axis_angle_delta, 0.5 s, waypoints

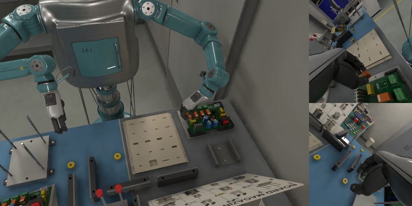R 445 -157 198, 0 0 -100, 100 0 0, 34, tips 15 23 124, 21 71 125, 4 71 125. L 419 352 70, 1 0 -100, -29 96 0, 10, tips 16 -34 124, 24 -60 125, 6 -58 125. Base. Camera 1000 47 892, -63 16 -76, 23 97 1

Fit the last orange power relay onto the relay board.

right position: 0.0 0.0 0.0; thumb: 0.1 0.0 0.0; middle: 0.0 0.0 0.0
left position: -2.3 2.0 -2.5; rotation: 0.01 0.01 -1.00 16.6; gripper: 0.0; thumb: 0.1 -1.2 -0.4; index: -0.1 0.6 -0.2; middle: 0.0 0.7 -0.3
